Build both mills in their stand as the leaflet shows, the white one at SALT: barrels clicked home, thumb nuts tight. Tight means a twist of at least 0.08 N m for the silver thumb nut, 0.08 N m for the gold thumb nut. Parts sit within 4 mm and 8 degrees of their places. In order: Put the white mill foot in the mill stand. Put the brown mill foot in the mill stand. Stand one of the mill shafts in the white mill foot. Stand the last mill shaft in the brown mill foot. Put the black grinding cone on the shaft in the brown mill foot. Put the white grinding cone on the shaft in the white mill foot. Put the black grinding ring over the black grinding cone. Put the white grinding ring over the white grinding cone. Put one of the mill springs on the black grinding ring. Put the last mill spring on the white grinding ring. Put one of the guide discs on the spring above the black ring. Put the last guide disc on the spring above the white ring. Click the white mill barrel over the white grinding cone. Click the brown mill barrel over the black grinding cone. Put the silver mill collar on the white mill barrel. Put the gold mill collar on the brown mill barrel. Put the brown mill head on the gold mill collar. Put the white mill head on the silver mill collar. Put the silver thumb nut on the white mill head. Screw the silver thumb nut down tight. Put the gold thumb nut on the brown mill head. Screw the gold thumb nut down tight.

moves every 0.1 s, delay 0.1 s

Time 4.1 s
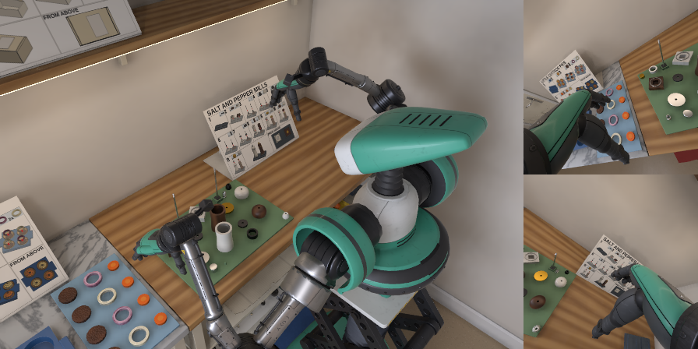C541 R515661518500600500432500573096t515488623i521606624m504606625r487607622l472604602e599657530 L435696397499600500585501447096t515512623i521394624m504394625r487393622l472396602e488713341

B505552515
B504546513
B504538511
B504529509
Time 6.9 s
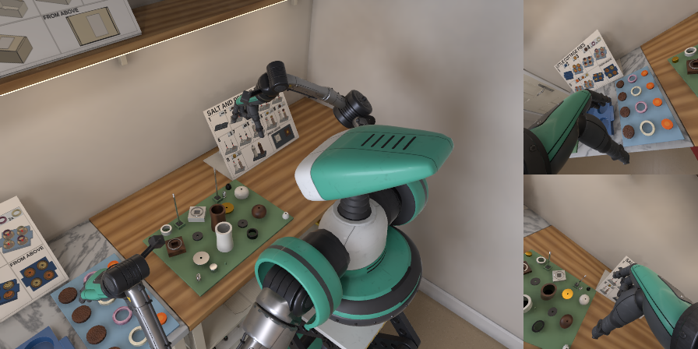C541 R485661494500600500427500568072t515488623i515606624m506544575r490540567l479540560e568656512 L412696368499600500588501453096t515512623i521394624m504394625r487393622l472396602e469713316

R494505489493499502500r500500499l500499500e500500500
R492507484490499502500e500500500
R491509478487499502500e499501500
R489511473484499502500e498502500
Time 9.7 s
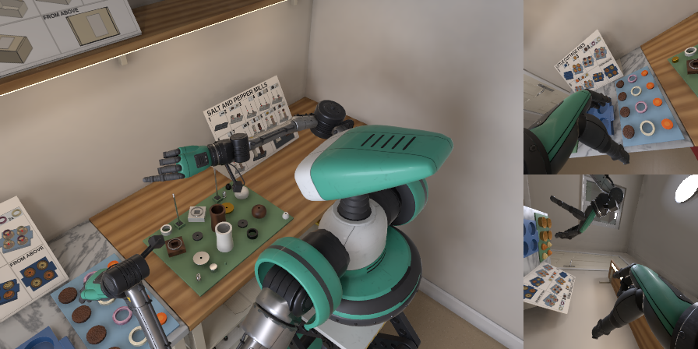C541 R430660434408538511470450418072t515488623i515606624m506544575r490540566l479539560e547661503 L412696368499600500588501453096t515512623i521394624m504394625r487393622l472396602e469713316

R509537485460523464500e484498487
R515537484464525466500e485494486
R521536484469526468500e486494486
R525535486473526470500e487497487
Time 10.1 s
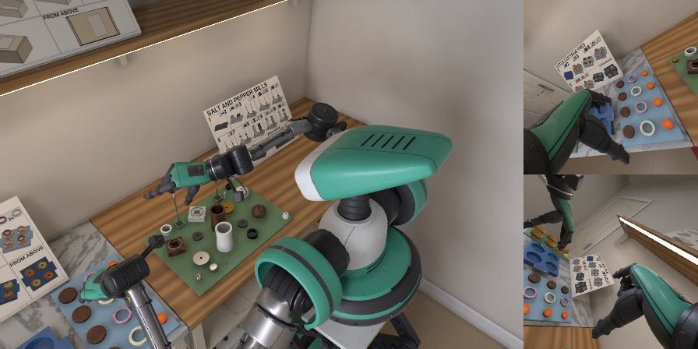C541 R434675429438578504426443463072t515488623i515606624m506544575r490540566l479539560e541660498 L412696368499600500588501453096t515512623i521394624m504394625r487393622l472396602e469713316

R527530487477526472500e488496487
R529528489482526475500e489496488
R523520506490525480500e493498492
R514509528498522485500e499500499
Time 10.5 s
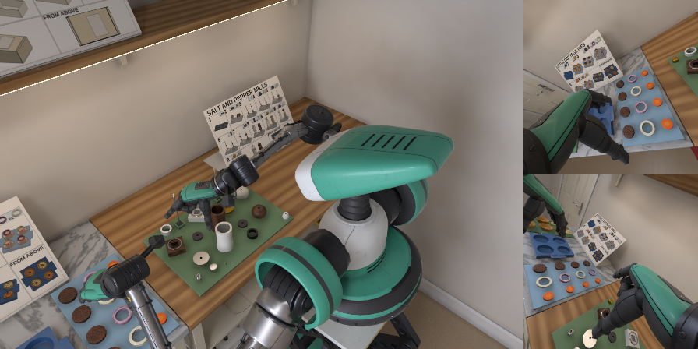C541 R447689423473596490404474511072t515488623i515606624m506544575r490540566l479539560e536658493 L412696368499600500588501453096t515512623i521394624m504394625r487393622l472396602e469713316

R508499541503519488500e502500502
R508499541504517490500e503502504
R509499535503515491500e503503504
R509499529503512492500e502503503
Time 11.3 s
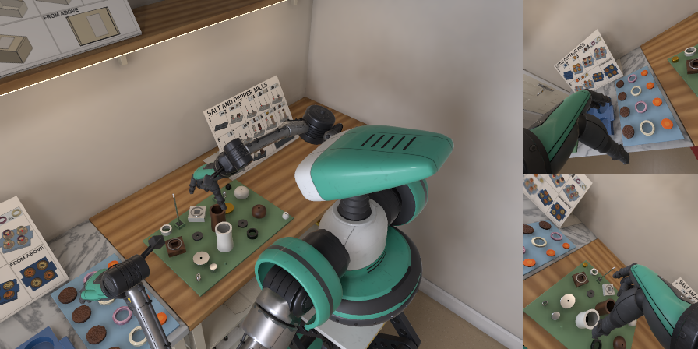C541 R457691448498600499416499554072t515488623i515606624m506544575r490540566l479539560e537660495 L412696368499600500588501453096t515512623i521394624m504394625r487393622l472396602e469713316

R502500504
hold
hold
R500505510500497499500
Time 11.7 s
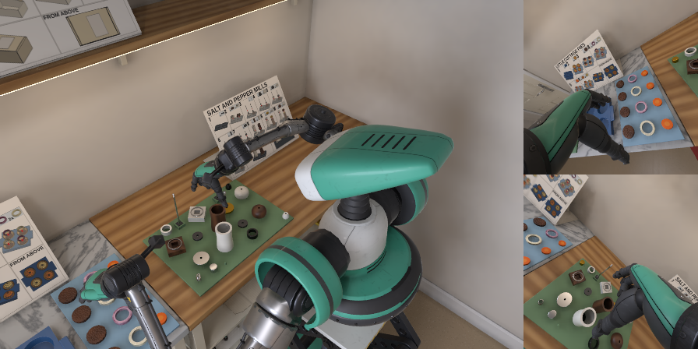C541 R457691450500600500417500555072t515488623i515606624m506544575r490540566l479539560e538660496 L412696368499600500588501453096t515512623i521394624m504394625r487393622l472396602e469713316

R501512523500492499500
R501520537500488500500
R500524545500485501500
R495529547500483500500
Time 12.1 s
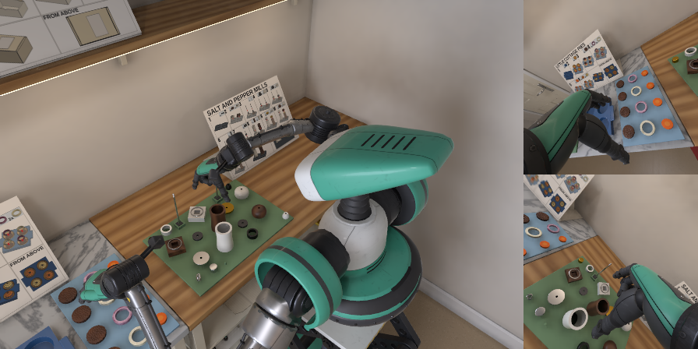C541 R457697460500600500410500544072t515488623i515606624m506544575r490540566l479539560e543664502 L412696368499600500588501453096t515512623i521394624m504394625r487393622l472396602e469713316

R489533545500483500500
R481536539500484500500
R475537533500485501500
R470538527500485501500e492519496
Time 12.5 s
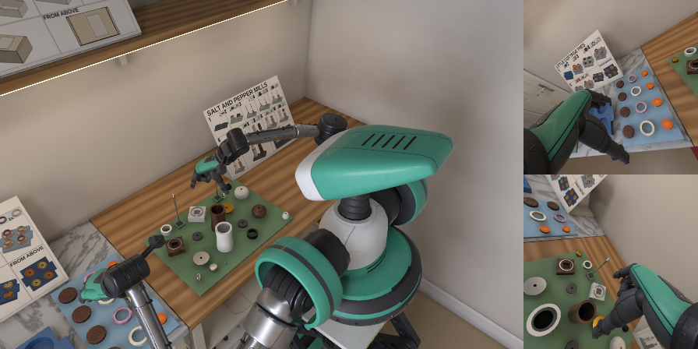C541 R453709477501600500403501524072t515488623i515606624m506544575r490540566l479539560e552675509 L413696368499600500588501453096t515512623i521394624m504394625r487393622l472396602e469713316

R468540523500486501500e486518491
R472544519500489501500e484520489
R479545513500492501500
R488539507500495501500
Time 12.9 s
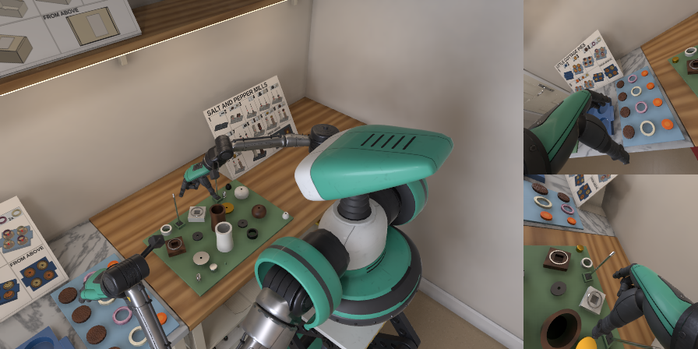C541 R439729488501600500400501503072t515488623i515606624m506544575r490540566l479539560e547683505 L412696368499600500588501453096t515512623i521394624m504394625r487393622l472396602e469713316

R494528502
R498515500
hold
hold
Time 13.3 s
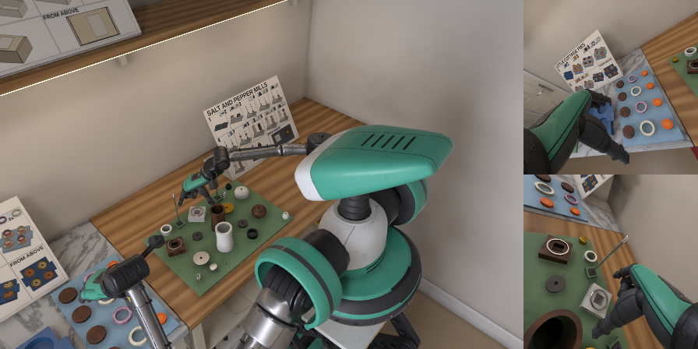C541 R437739489500600500400500500072t515488623i515606624m506544575r490540566l479539560e545689503 L412696368499600500588501453096t515512623i521394624m504394625r487393622l472396602e469713316

hold
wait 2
Rt500503501i500498501
Rt500508502i500492502
Rt500511501i500488501
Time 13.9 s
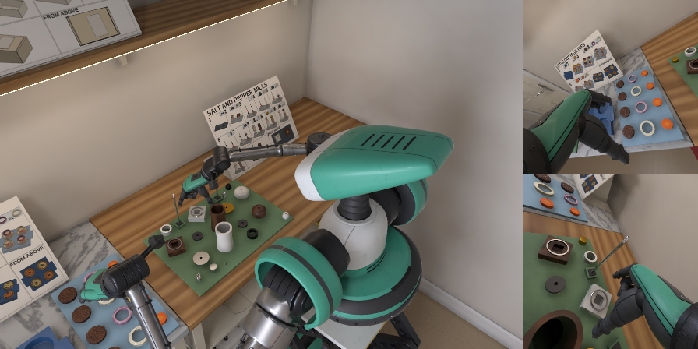C541 R437739489500600500400500500069t515489623i515604624m506544575r490540566l479539560e545689503 L412696368499600500588501453096t515512623i521394624m504394625r487393622l472396602e469713316

Rt500511500i500490500
Rt500507501i500495501m500500499r500500499l500500499
Rt500499500i500502500r500501500l500501500
R500501500t500504500i500497500
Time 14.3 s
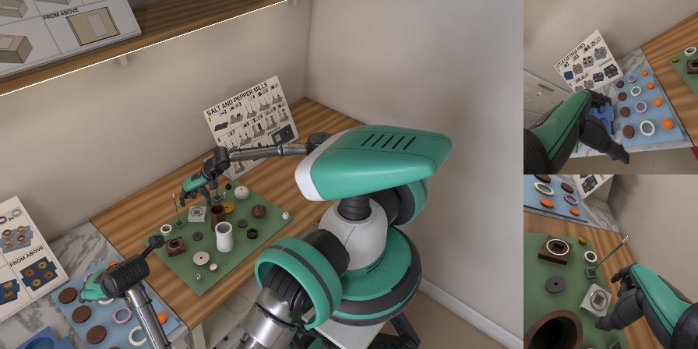C541 R437739489500600500400500500052t515501625i515593627m506544574r490540566l479539559e545689503 L412696368499600500588501453096t515512623i521394624m504394625r487393622l472396602e469713316

R500508499t500518499i500482499m500500498r500500498l500500499
R499515498500500499500t501533497i502469497m500500497r500500497l500500497
R499517497t500497499i500504499m500500501r500500501l500499500
R499516498t499484500i499517500r500500502l500500502
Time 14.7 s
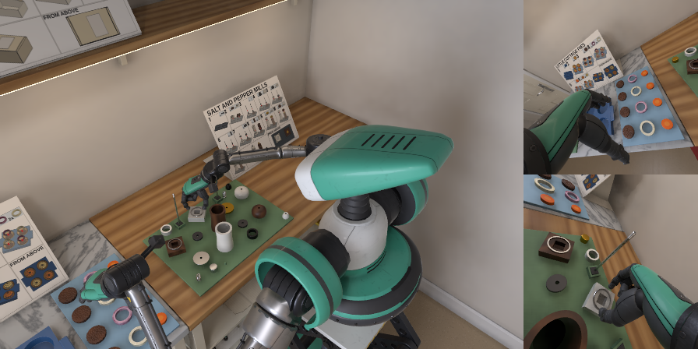C541 R437743488500600500400500500018t516523624i516570625m506544572r490540564l478539557e544691502 L412696368499600500588501453096t515512623i521394624m504394625r487393622l472396602e469713316

R500513500l500500502
R501510500t500491500
R501506500
hold
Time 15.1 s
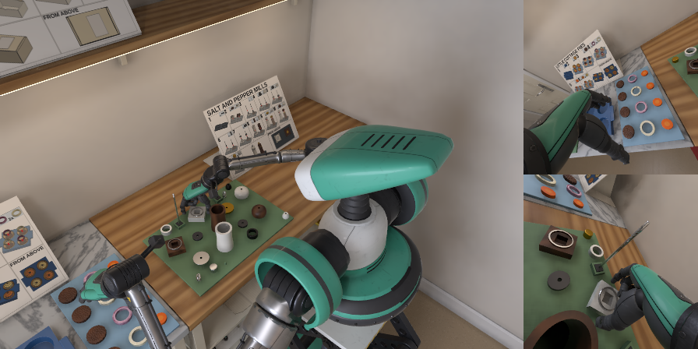C541 R437748488501600500400501500050t515502625i515591626m506544574r490540566l478539560e544693501 L412696368499600500588501453096t515512623i521394624m504394625r487393622l472396602e469713316

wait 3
Rt500504500i500497500
hold
Rt500504500
Rt500504500i500497500
Rt500504500
Rt500504500i500497500
Rt500503500i500497500
Rt500503500
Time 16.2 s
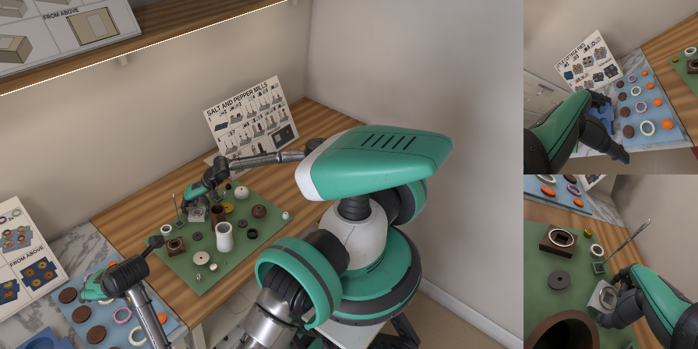C541 R437748488500600500400500500041t515509625i515586626m506544574r490540566l478539560e544694501 L412696368499600500588501453096t515512623i521394624m504394625r487393622l472396602e469713316

Rt500503500i500497500
Rt500503500i500497500
Rt500503500i500497500
Rt500499500i500501500
Rt500507499i500493499m500500499r500500499l501500499
Rt501515498i502485498m500500497r500500497l501500497
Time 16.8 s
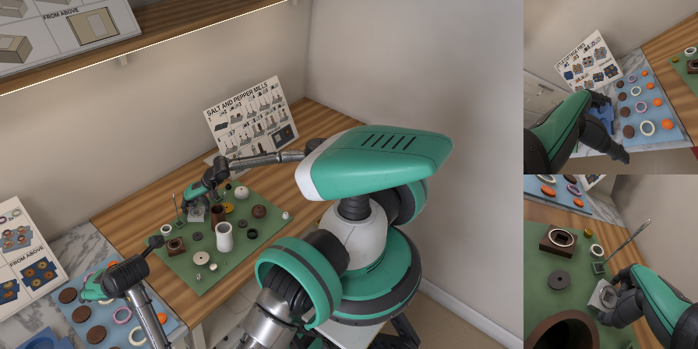C541 R437748488500600500400500500037t515511625i515583626m506544574r490540566l478539560e544694501 L412696368499600500588501453096t515512623i521394624m504394625r487393622l472396602e469713316

Rt501521497i502479497
Rm500500497r500500497l501500497
Rt501523496i501477496m500500497r500500497l501500498
Ri502478496m500500497r500500497l501500498
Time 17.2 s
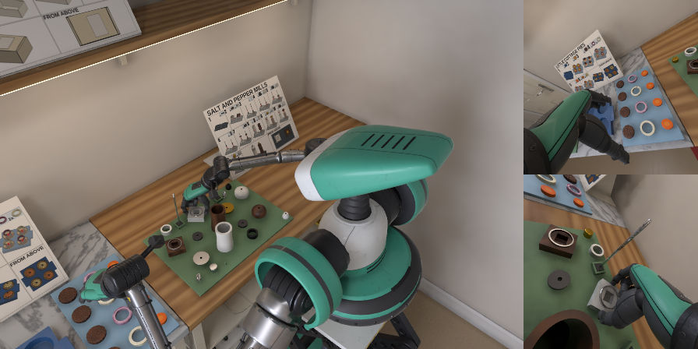C541 R437748488500600500400500500034t515513624i515581625m506544571r490540562l479539556e544694501 L412696368499600500588501453096t515512623i521394624m504394625r487393622l472396602e469713316

R500498500m500500497r500500497l500500498
R500495500
R500490500m501500497r500501497l500500498
R500486500
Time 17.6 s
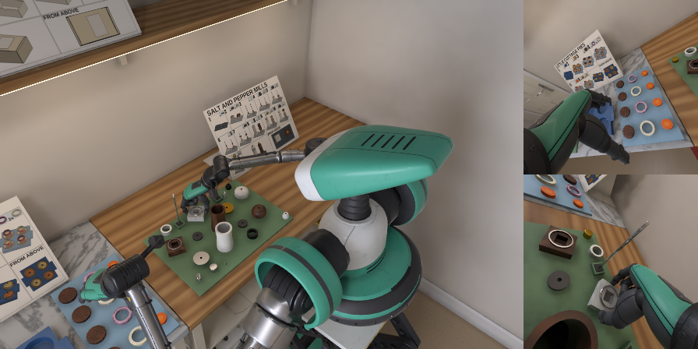C541 R436747488500600500400500500033t515514624i515581625m506544567r491540559l479539554e544693501 L412696368499600500588501453096t515512623i521394624m504394625r487393622l472396602e469713316

R500482499m500500497l500501498e500489503
R500478499t502523496r499501499
R500481500
Rm500501499r499501499l500501499
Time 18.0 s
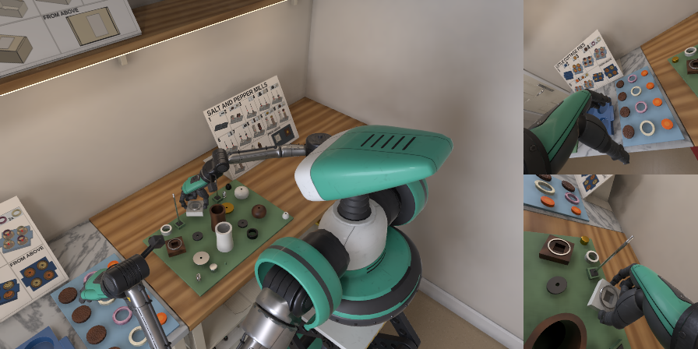C541 R436741488500600500400500500033t515514624i515581625m506544564r490541557l479540552e544690502 L412696368499600500588501453096t515512623i521394624m504394625r487393622l472396602e469713316

R500498500
hold
hold
R500487500
R501473500r500501499l500501500
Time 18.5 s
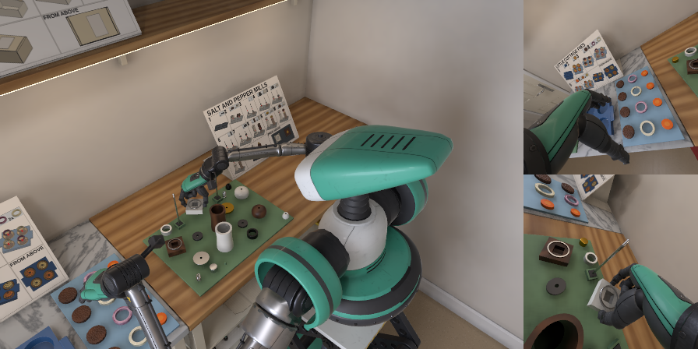C541 R436738488501600500400501500034t515514624i515581625m506545563r490542556l478541551e544689503 L412696368499600500588501453096t515512623i521394624m504394625r487393622l472396602e469713316

R501457501
R502448502500501500500
R506444508500503500500e503473504
R513448515500506500500e508473507
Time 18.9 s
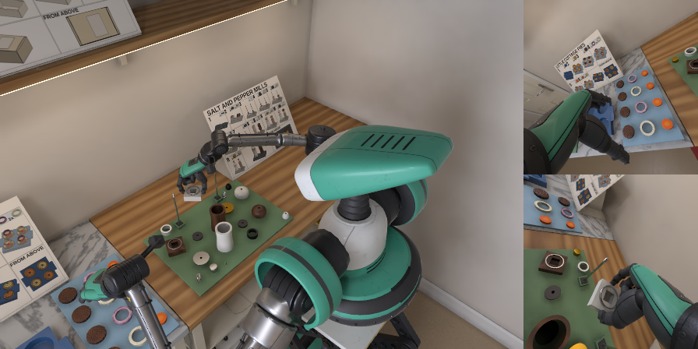C541 R437720489500600500400500501034t515514624i515581625m506545563r490543556l478542551e544683503 L412696368499600500588501453096t515512623i521394624m504394625r487393622l472396602e469713316

R521459526500511500500e518479512
R529471535500515500500
R534486542500517499500
R536496544500518499500
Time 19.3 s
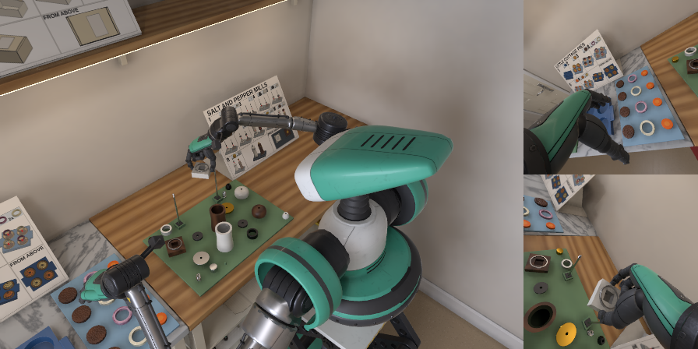C541 R447704501500600500402500519034t515514624i515581625m506545563r490543556l478542551e551674508 L412696368499600500588501453096t515512623i521394624m504394625r487393622l472396602e469713316

R536503545500518499500
R536506545500518500500e534500512
R536507544500518500500e534499510
R537506544500519499500
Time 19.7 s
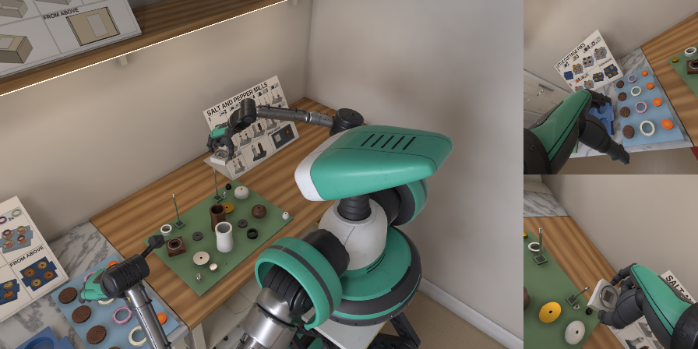C541 R462706520500600500410500544034t515514624i515581625m506545563r490543556l478542551e566674514 L412696368499600500588501453096t515512623i521394624m504394625r487393622l472396602e469713316

R537507543500519499500
R538507542500518500500
R539508541500518500500
R541508539500519499500e527500502
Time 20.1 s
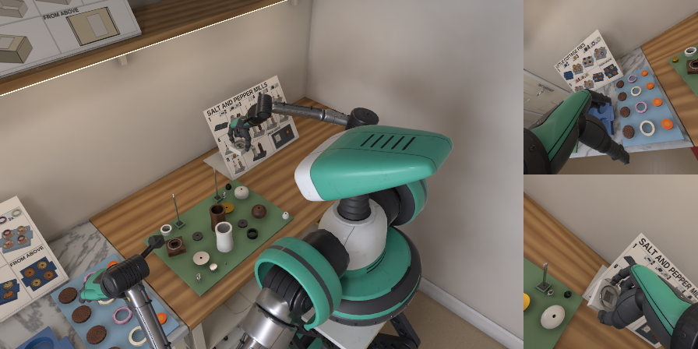C541 R478709538500600499425500566034t515514624i515581625m506545563r490543556l478542551e579675517 L412696368499600500588501453096t515512623i521394624m504394625r487393622l472396602e469713316

R543508538501519499500e529499500
R544508536501519499500e529501499
R545509534500519499500e528502498
R547511532500519499500e525503498
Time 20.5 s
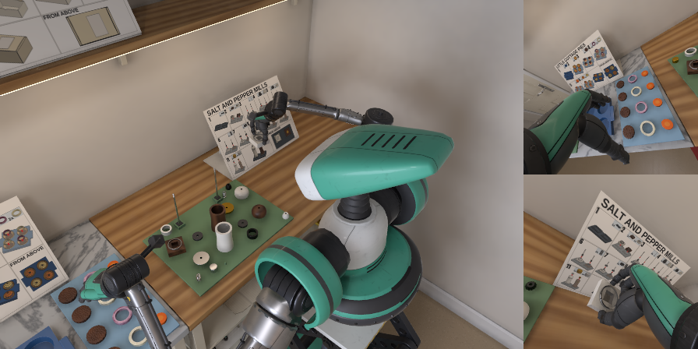C541 R496712554500600500446500584034t515514624i515581625m506545563r490543556l478542551e591676518 L412696368499600500588501453096t515512623i521394624m504394625r487393622l472396602e469713316

R547509530500519500500e528502496
R548510528500519500500
R550510526500519499500
R551510525501519499500
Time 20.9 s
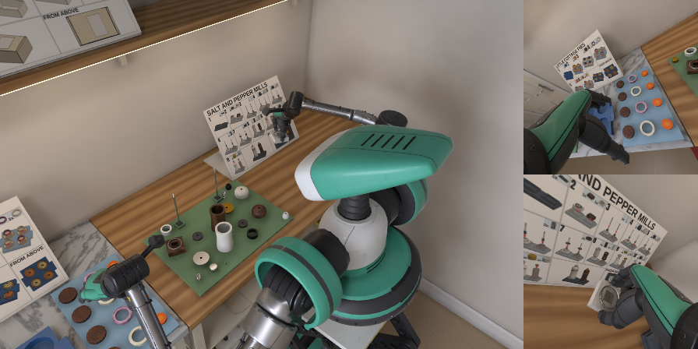C541 R516717566500600499472501596034t515514624i515581625m506545563r490543556l478542551e603677516 L412696368499600500588501453096t515512623i521394624m504394625r487393622l472396602e469713316

R552511523501519499500
R552512520500519500500
R552511518500518500500t503523496i501478496
R554511516500518499500
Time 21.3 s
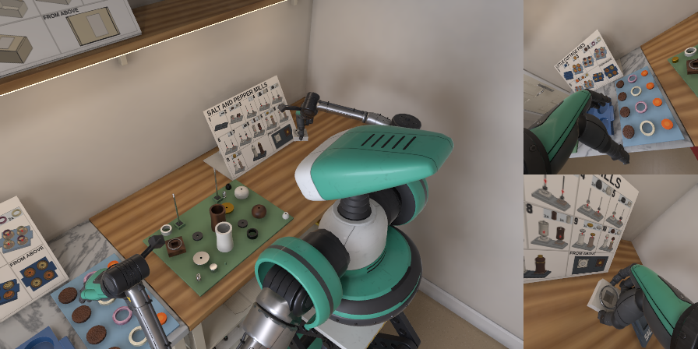C541 R537722576500600499499501600034t515514624i515581625m506545563r490543556l478542551e613678513 L412696368499600500588501453096t515512623i521394624m504394625r487393622l472396602e469713316

R554512515500518499500
R554512515500518500500
R554512515500518500500
R555512515500519499500
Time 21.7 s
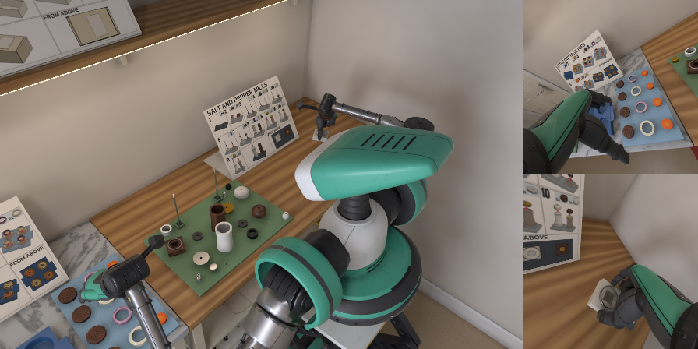C541 R560727582500600499525501597034t517514624i514580625m506545563r490543556l478542551e623679508 L412696368499600500588501453096t515512623i521394624m504394625r487393622l472396602e469713316

R554512515500519499500
R554512515500518499500t500523496
R552515514500517500500
R546518512500515500500
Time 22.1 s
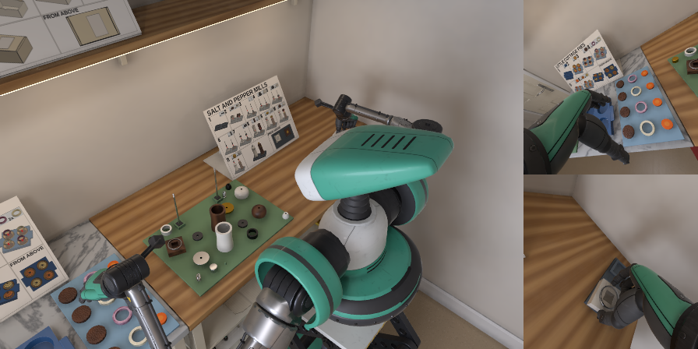C541 R583733589500600499550501587034t517514624i514581625m506545563r490543556l478542551e628678505 L412696368499600500588501453096t515512623i521394624m504394625r487393622l472396602e469713316

R530521508501510499500
R512521503501504499500
R502514500
R500505500
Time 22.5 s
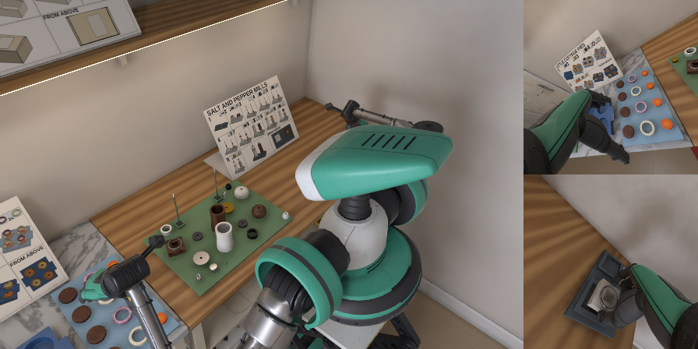C541 R594741592500600499560500580034t516514624i514581625m506545563r490543556l478542551e630679504 L413696368499600500588501453096t515512623i521394624m504394625r487393622l472396602e469713316

R500500500500500500500
Rt499523496i503478496
hold
hold
